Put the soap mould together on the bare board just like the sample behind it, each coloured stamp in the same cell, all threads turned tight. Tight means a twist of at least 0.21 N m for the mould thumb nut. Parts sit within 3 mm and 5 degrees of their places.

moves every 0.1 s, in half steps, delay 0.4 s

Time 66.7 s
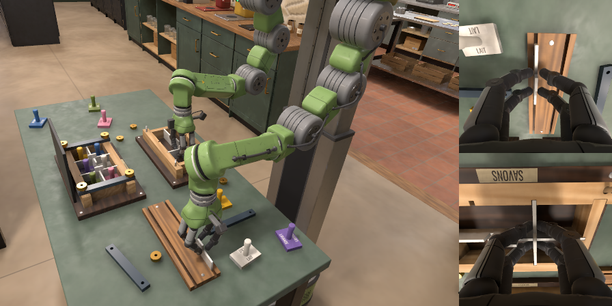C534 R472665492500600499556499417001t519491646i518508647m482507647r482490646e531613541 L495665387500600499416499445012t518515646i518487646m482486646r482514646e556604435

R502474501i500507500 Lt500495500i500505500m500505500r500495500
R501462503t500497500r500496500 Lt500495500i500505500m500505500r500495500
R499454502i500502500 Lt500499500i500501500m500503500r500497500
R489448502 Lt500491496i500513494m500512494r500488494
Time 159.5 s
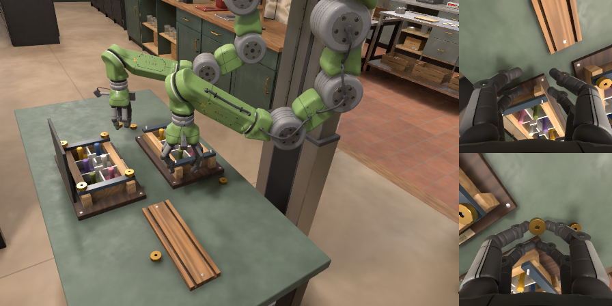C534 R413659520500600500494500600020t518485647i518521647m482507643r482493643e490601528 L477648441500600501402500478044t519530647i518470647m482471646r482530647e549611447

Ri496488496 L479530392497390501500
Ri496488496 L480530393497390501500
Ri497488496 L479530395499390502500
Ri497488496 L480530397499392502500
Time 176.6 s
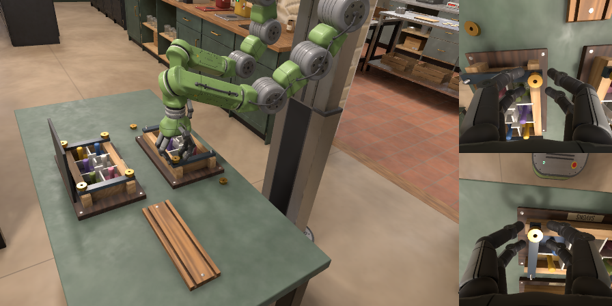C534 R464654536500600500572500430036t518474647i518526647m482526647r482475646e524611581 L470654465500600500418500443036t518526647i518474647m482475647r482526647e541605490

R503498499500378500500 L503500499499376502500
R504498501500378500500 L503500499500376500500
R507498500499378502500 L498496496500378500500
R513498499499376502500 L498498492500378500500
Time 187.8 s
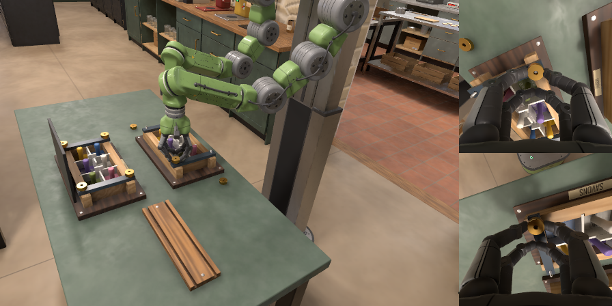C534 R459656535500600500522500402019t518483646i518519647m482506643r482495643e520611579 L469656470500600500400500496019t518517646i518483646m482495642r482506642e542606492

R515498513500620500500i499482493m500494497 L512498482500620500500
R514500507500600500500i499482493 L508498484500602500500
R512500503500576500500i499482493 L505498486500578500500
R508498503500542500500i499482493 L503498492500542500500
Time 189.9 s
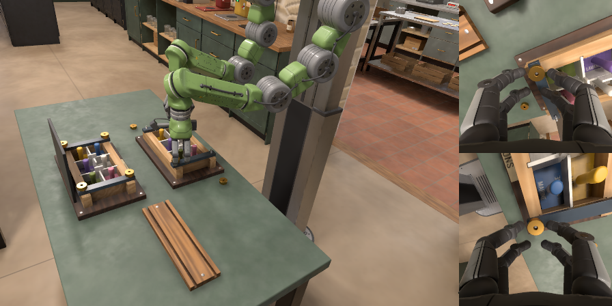C534 R463655539500600500408500460036t519474646i518526647m482519645r482481645e523617581 L473655466501600500477500597036t518527647i518475647m482481645r482519645e545604491

R506498499500384500500 L501496498499384502500
R503498499500386500500e503480502 L503498499499384502500
R502498501499386502500 L502498501500384500500e497506501
R502498501499386502500 L502498501500384500500
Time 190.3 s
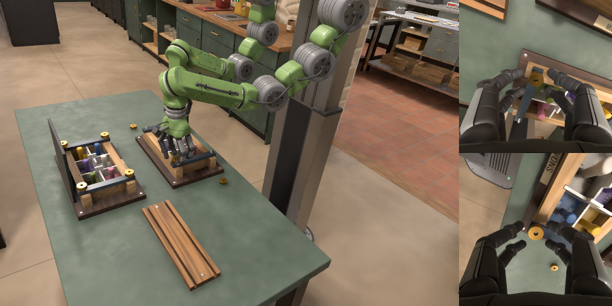C534 R463654536500600500460500408036t519474647i518526647m482525646r482475646e523614581 L470654466501600500416501554036t518526647i518474647m482475647r482525647e542604491

R502500501500386500500 L502500501500382500500
R503498499502386501500 L500498500500382500500
R503500499502386501500e503478502 L502500501500384500500
R502498501500384500500 L504498501500384500500
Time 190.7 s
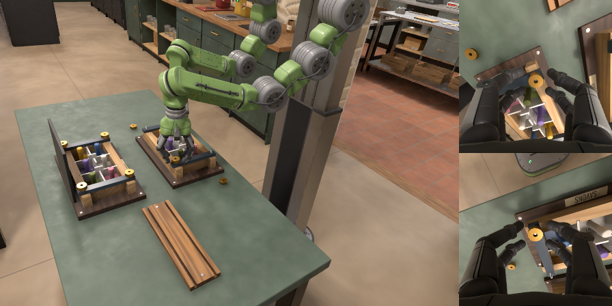C534 R464654536500600500539500408036t519474647i518526647m482525646r482474647e524611581 L470654465500600500403500475036t518526647i518474647m482475647r482526647e542604490

R502498501500384500500 L502496501500384500500
R503500502500386500500 L503498499500382500500
R503498499499386502500 L502498501498384499500
R503498499500386500500 L503500499500382500500
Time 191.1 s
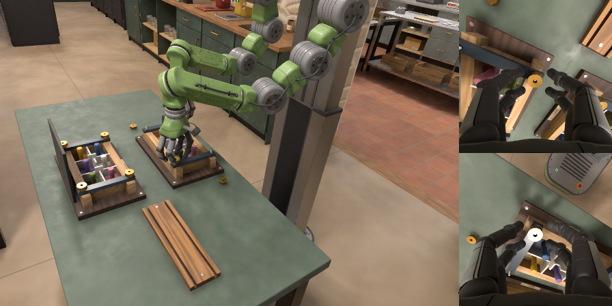C534 R464654536500600500593500464036t519474647i518526647m482525646r482474647e524608582 L470654465500600500452500412036t518526647i518474647m482475647r482526647e541606490

R504498501500386500500 L503500499500384500500
R509500501500386500500 L501498496500384500500
R514498500499386502500 L500498490499384502500
R519498504499386502500 L504498483499382502500
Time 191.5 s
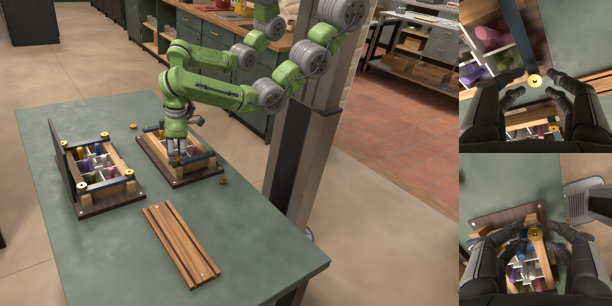C534 R464654536500600500590500544036t519474647i518526647m482525646r482474647e525604582 L470654465501600500532500405036t518526647i518474647m482475647r482526647e541606490

R519498508500386500500 L508498481500384500500
R515502513500384500500 L513500487500384500500
R506506516500388500500 L518504495500386500500
R502508516500408500500 L517508500499404502500
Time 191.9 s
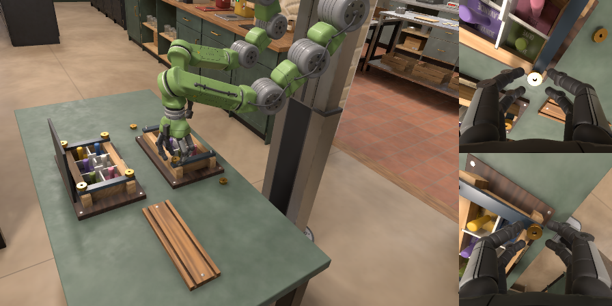C534 R465654536500600500530500595036t519474647i518526647m482525646r482474647e526601583 L470654464501600500591499459036t518526647i518474647m482475647r482526647e541606490

R498506511500432500500t500504500i500496500m500498501r500503500 L512508503499430502500t500496500i500503500m500503500r500497500
R498504506500462500500t500509500i500491500m500492501r500509500 L507504504500460500500t500491500i500509500m500509500r500491500
R499502502499484502500t500507499i500494499m500495500r500506499 L503500502t500496500i500503500m500503500r500497500
Rt500508497i500488496m500488496r500512496 Lt500492497i500512496m500512496r500488496
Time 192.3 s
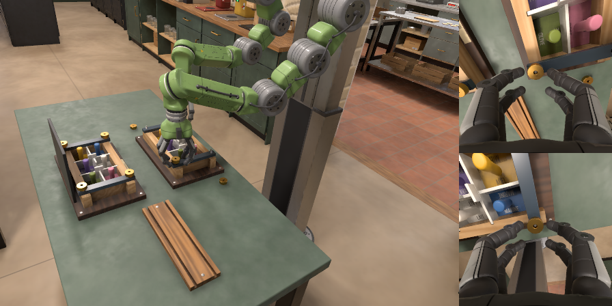C534 R468655538500600500453500588036t519474647i518526647m482525646r482474647e529598585 L472654461501600500592499539036t518526647i518474647m482475647r482526647e542607489

Rt500517493i500475490m500476490r500524490 Lt500483493i500525490m500524490r500476490
Rt500525488i500464481m500466482r500534482 Lt500474487i500536481m500535481r500465481
R503496499500506500500t500526488i500464480m500471484r500529484 L502498501500504500500t500474487i500535481m500530483r500471484
R504496498500526500500i500464480m500478487r500522487 L498498499500526500500t500473487i500535481m500522487r500478488
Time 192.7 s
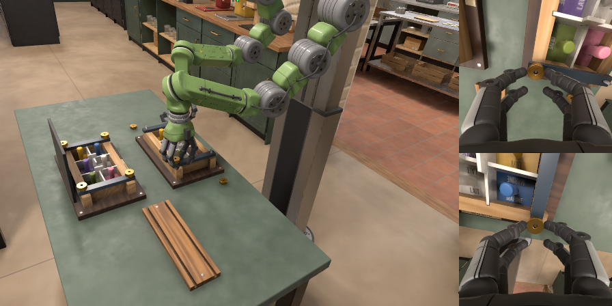C534 R467656539500600500427500568024t519481647i518520647m482520647r482480647e529597585 L473655462501600500574500567024t518520647i518479647m482480647r482521647e543608489

R506496495500552500500i500465481m500479488r500520489 L495496497500552500500t501474488i500534482m500521489r500479489
R510496490500582500500t500524489i500466482m500480489e498504496 L492496494500582500500t501475488e494494498
R509498487500604500500t500523489i500467483m500481490r500519490 L486498495500604500500i500534482m500520488e486490495
R506498485500616500500m500482490r500518490 L484498499500616500500t500477489i500533483m500519489r500481489e485488497
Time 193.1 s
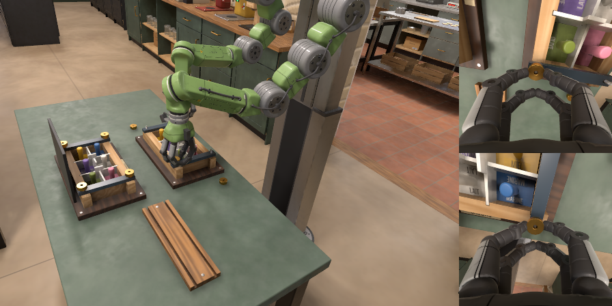C534 R467656539500600499427500569018t519483646i518517646m482505641r482495641e529597586 L473656462501600500575499567018t518517646i518483645m482495641r482505640e543608489

R502496482500618500500t500522490i500468484m500483491r500517491 L483498503500618500500t499478490i500531484m500518490r500483490e483486496
R498496484500618500500t500521490i500469485r500516491 L486498507502618501500t499479491i500530485m500517491r500484491e485490497
R496496485499618502500t500521491i500470485m500484491r500516492 L486498510500618500500t499480491i500529486m500516491r500485492
R492498487499618502500t500520491i500471486m500485492r500515492 L489498512500618500500m500515491
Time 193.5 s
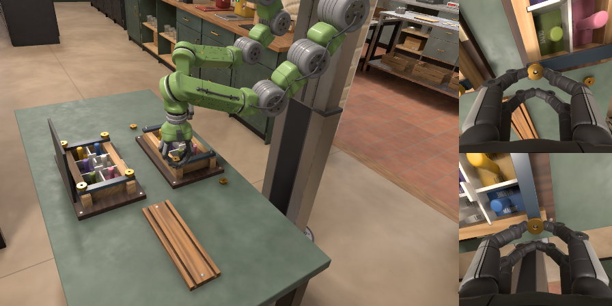C534 R468656537500600500471500596018t519483646i518517646m482505641r482495641e529598585 L471656461501600500598499521018t519517646i518483645m482495642r482505641e541607489

R488498489500620500500 L492498516500620500500t500481492i500528487m500514492r500486493
R486496493500620500500i500472487m500486493r500514493 L496498517500620500500
R485498494500620500500 L499498519500618500500t500482492i500527488m500513493r500487493
R486498500500618500500t500519492 L504498519500618500500
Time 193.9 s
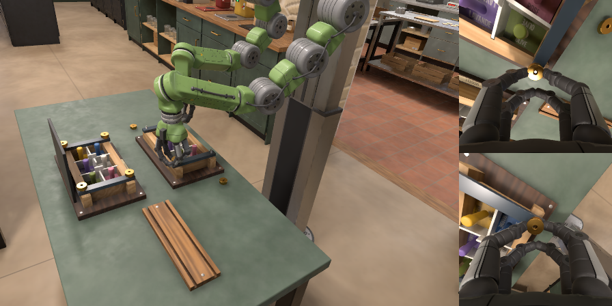C534 R468656533500600500551500586018t519483646i518517646m482505642r482495641e527602583 L467656461500600500581500442018t518517646i518483646m482495642r482505642e539605488

R485496504500618500500i500473487m500487493r500513493 L506498519500618500500i500526489m500512494r500488494
R486498507500618500500 L510498517501620498500t500483493
R486498510500618500500t500518492 L514498515500620500500i500525489
R489498512500618500500i500474488m500488494r500512494 L518498512500618500500r500489494
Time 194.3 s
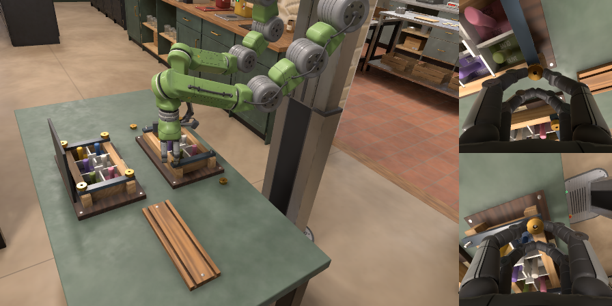C534 R465656531500600499598500519018t519483646i518517646m482506642r482495642e524606581 L465656465500600500511500401018t518517646i518482646m482495642r482506642e538604490

R492498516500618500500 L520498509500618500500
R495498518500618500500e496506499 L521498505500618500500t501484493m500511495r500489495e512512503
R499496519500618500500 L522498500500618500500i500524489r500490495
R504498519500618500500 L522498496500618500500m500510495
